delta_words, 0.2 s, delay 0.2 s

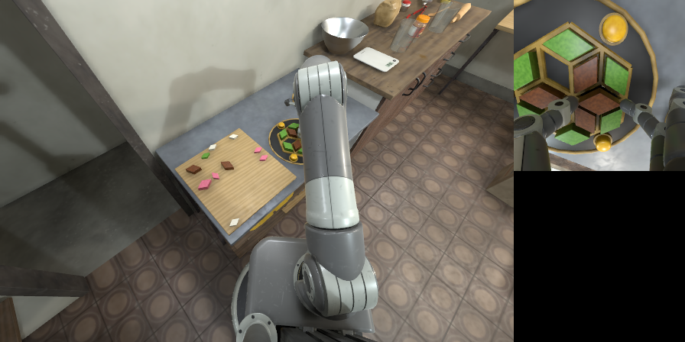R 224 738 721, 1 100 3, 30 -3 95, 63, tips 0 -44 176, 30 112 167, 0 42 178, -30 115 165. Camera 784, 0 84 54, 100 0 0

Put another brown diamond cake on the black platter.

R down 8 tipaway 0 close 15t500502500i500505495m500497500r500500500
